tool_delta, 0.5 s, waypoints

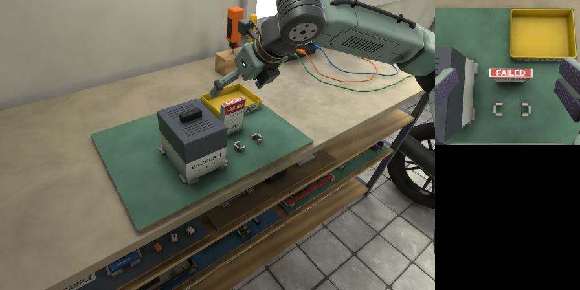R 53 325 565, -33 82 48, 83 0 56, 116. Camera 483, 2 67 74, 100 -3 0

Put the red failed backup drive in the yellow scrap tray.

R479505546499500501466
